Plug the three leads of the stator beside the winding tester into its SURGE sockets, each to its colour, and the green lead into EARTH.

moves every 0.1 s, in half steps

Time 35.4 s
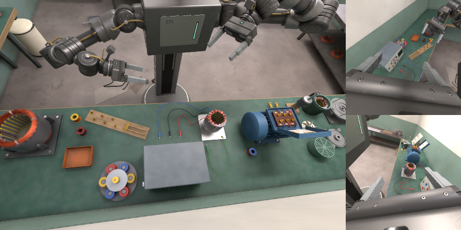C566 R481641361595531508521456413110e373653391 L554607366435550443450529582110e657590408

hold
R500496500 L500496500
R500484500e500484500 L500484500e500484500
R500466500e500466500 L500466500e500466500
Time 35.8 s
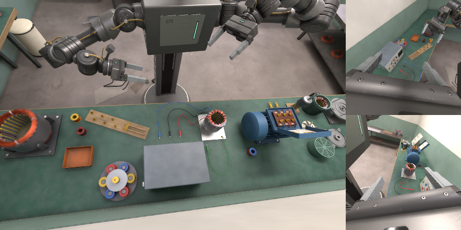C566 R481639361595531508521456413110e373652391 L554604366435550443450529582110e657589408

R500452500e500454500 L501452502e500454500
R501444502e500448496 L501444502e498450501
R501450502e501452497 L500448500e498452501
R500454500e500456500 L500454500e498454501
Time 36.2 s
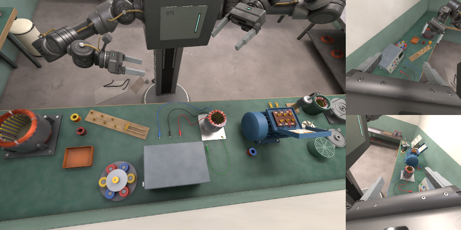C566 R481629361595531508521456413110e373642391 L554595366435550443450529582110e657579408

R500456500e500456500 L500456500e500456500
R500458500e500458500 L500458500e500458500
R500460500e500460500 L500460500e500458500
R500460500e501460502 L500462500e500458500
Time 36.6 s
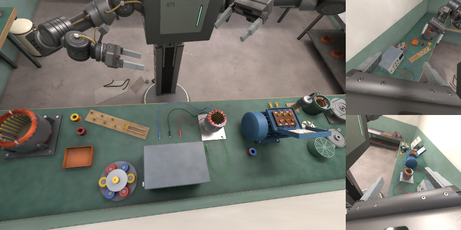C566 R481620361595531508521456413110e373633391 L554585366435550443450529582110e657570408

R500468500e500462504 L500470500e502462499
R500482500e500476504 L500482500e501478497
hold
hold
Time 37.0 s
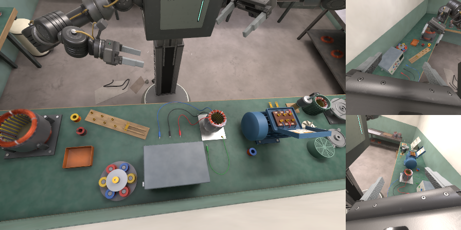C566 R481616361595531508521456413110e373628392 L554582366435550443450529582110e657565407

L500500500
hold
R501500502
R504506500508504502500
R507514496519508504500
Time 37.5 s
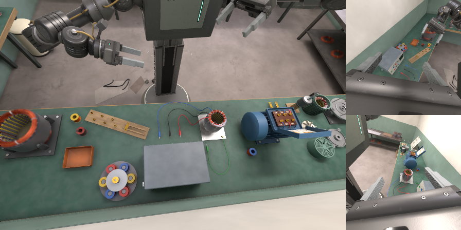C566 R481617361595531507521457412110e373628391 L554582366435550443450529582110e657565407

R515526490539518509500
R522540486558528513500
R529552482572538517500
R529560479579544517500
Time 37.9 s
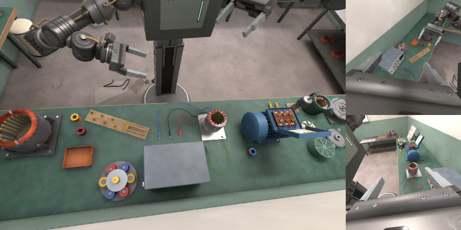C566 R485625358592538503505496400110e375630387 L554582366435550443450529582110e657565407

R532562480583548516500
R532562480584552514497
R531562478581554513500
R529562479577556511500
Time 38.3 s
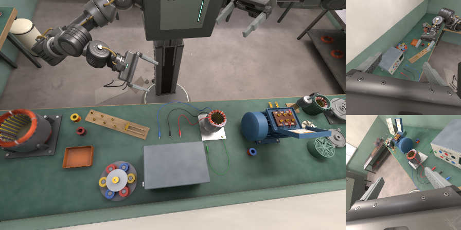C566 R492638354587548496469550419107e382634379 L554582366435550443450529582110e657565407

R532560480576560509500
R532560480577562506500
R531560478576566505500
R531562478574566501500e538514470
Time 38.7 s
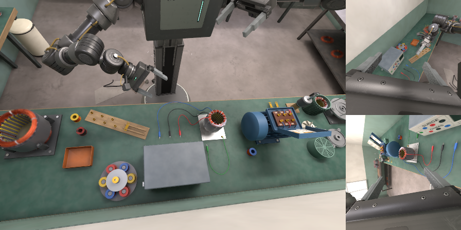C566 R499651349581557488442578476107e391640371 L554582366435550443450529582110e657565407

R531562478571568500500e536510468
R529560479569570497497e540514470
R532560480568574495500e546522471
R531560481564574493500e548520475
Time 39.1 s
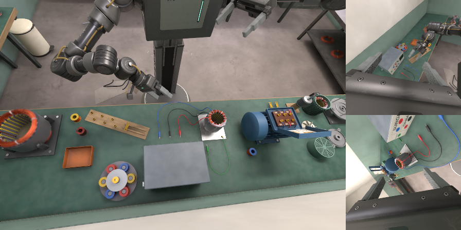C566 R504662345575564481445575536104e399643365 L554582366435550443450529582110e657565407

R529560479563576491500e548520475
R529560479562578490500e546520476
R531560478558578487500e548522479
R531560478556580484497
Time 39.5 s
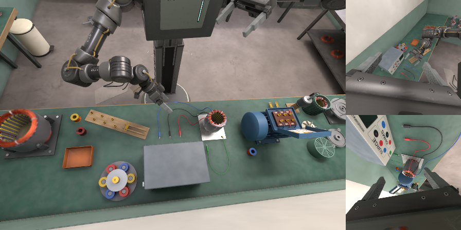C566 R512676340565570471491544589104e409648361 L554582366435550443450529582110e657565407

R529560479552580482500
R529560479551582480500
R529560479547584478500
R529558479546584476500
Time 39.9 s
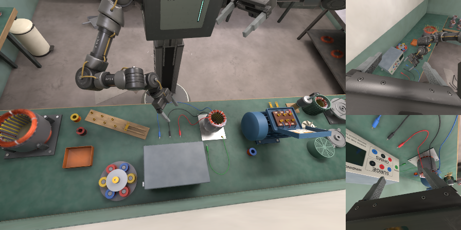C566 R517687337557574464542512590101e421656361 L554582366435550443450529582110e657565407

R531558481542584474500
R532560480540584470500
R528556480536580471500
R524548482530574472500
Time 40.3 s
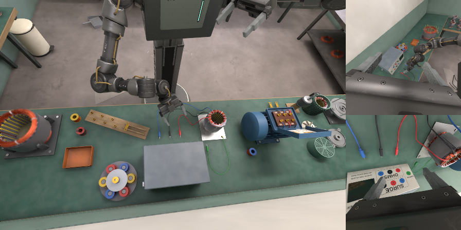C566 R525701332546576455586474543101e431667366 L554582366435550443450529582110e657565407

R518538487521558477500
R512526493514538484500
R506512494506520491500
hold
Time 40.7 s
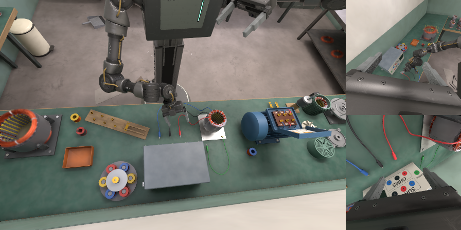C566 R528707330540577451591460512101e437673372 L554582366435550443450529582110e657565407

hold
hold
R503512498499500506488
R506526494500500514469
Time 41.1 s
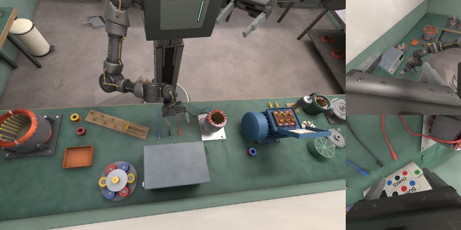C566 R528707330540577450591460511101e437674372 L554582366435550443450529582110e657565407

R511540491499500522500
R513548487499500529468e555496482
R513552487500500531500e561494481
R513552487500500531475
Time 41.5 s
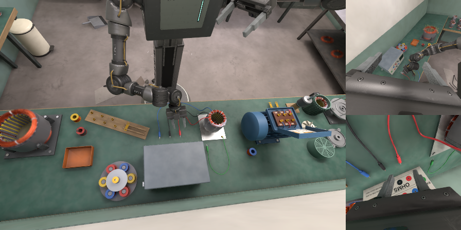C566 R530716327527582450596476511051e447673369 L554582366435550443450529582110e657565407

R511554488500500531500
R511554488501500528489
R509550492501500521500
R504546495501500513500
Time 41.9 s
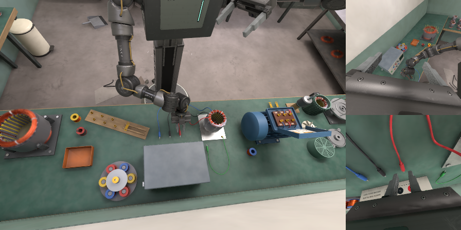C566 R533729325508586450599497511026e459671366 L554582366435550443450529582110e657565407

R501538497
R500530500
R500516500
hold
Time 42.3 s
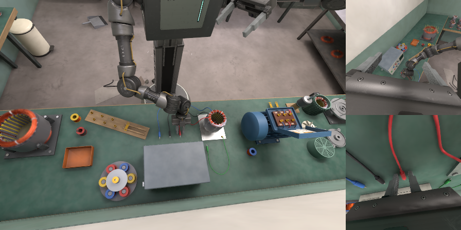C566 R533735324506586450599500511026e460670364 L554582366435550443450529582110e657565407

hold
R498500501500500500474
R498500501
hold
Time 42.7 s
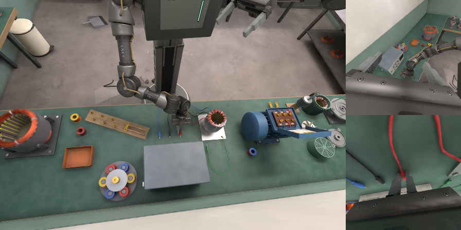C566 R533735324506586450599500511012e460670364 L554582366435550443450529582110e657565407

hold
hold
hold
R500486500499500498500
R499470498500502493500e491502501
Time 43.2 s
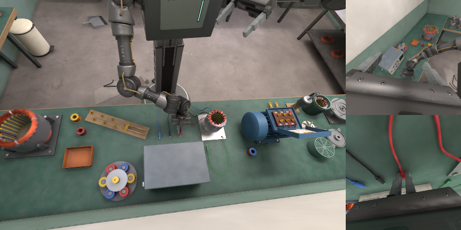C566 R533734324506586450599499511011e459670365 L554582366435550443450529582110e657565407

R494446490501502487500e476506503
R485428479502500480500e463506504
R475418468502500473500e447500502
R467418459504500469500e439492496
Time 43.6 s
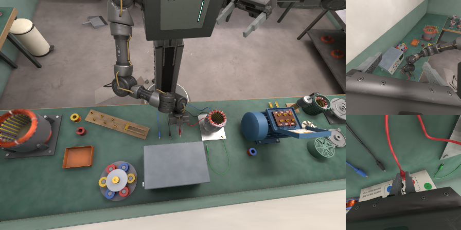C566 R530721321518585451598486511011e452671365 L554582366435550443450529582110e657565407

R470430452504500472500e446482489
R478448450502500477500
R490472457501500487500
R497490469
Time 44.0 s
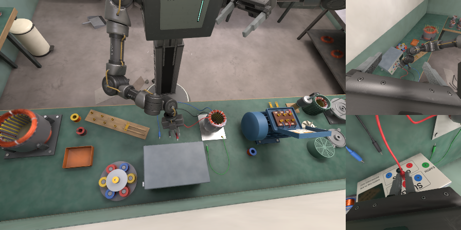C566 R525710312531583453595470510011e444667363 L554582366435550443450529582110e657565407

R500500486499500498500
R501500494
hold
hold
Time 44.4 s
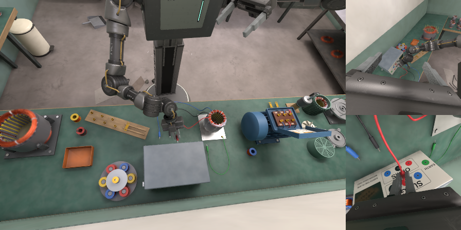C566 R526709309532582453595469510011e443666362 L554582366435550443450529582110e657565407

R499502491
R499502484
R499502479
R501500478
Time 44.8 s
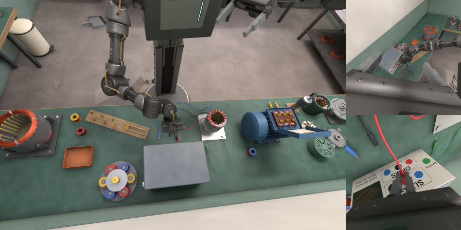C566 R525710306532582453595469510011e443666361 L554582366435550443450529582110e657565407

R503498475
R503498470
R502498466
R502496461
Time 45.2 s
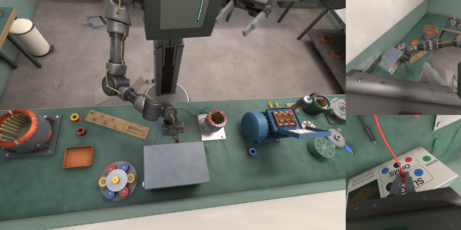C566 R526710303532583454595469511011e445664360 L554581367435550442450529582110e657565407

R501498464
R500500474
R499500491
R498502504
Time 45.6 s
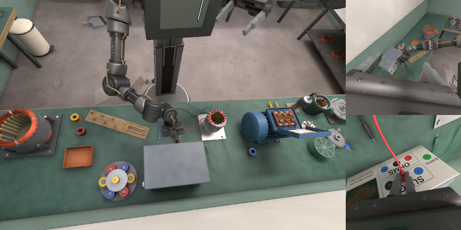C566 R526709302532583454595469510011e446664359 L554581367435550442450529582110e657565408

R498502508
hold
hold
hold
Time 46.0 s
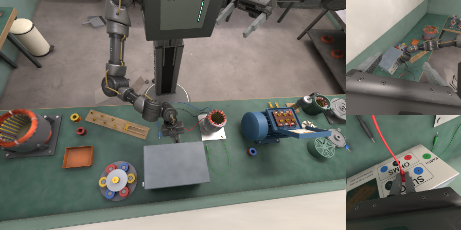C566 R526709302532582452594469510011e444665360 L554582366435550443450529582110e657565407

R501498502500500500500
hold
R499498503
hold
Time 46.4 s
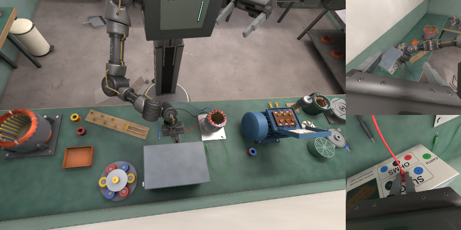C566 R526709302532582452594469510011e445665360 L554582366435550443450529582110e657565407

R500498500
hold
hold
hold
R501500502500500500515
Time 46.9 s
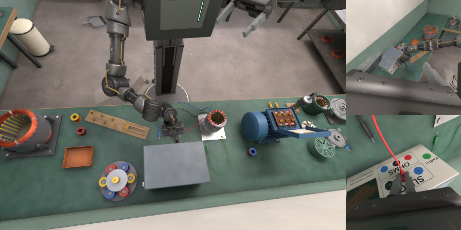C566 R526709302532582452594469510011e445665360 L554582366435550443450529582110e657565407

hold
hold
R498500501
hold
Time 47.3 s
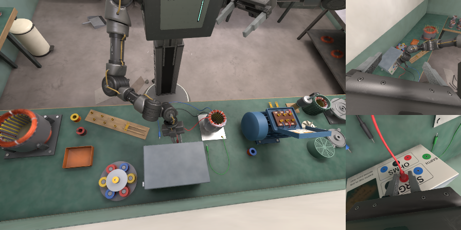C566 R526709302532582452594469510026e445665360 L554582366435550443450529582110e657565407

R496496505
R494490513501500502500
R485484526500500504500
R477482538501500509500
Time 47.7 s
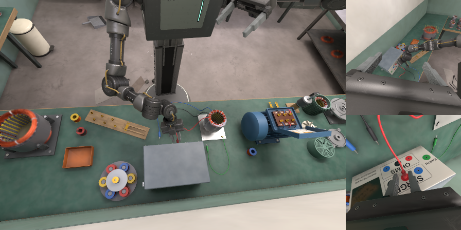C566 R525708305531582453595470510026e444665361 L554582366435550443450529582110e657565407

R470488547500500512500
R469500552501500516500e502496496
R471508551499500517500e499472475
R471514551498500520500e490434443
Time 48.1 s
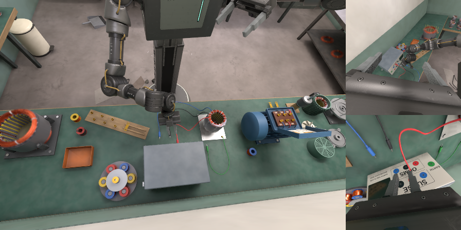C566 R518707316522585452598481511026e444664360 L554582366435550443450529582110e657565407

R467528553499500522500e496404425
R463540551500500523500e514398428
R468558536502500522500e524440459
R481568519502500518500e522492493
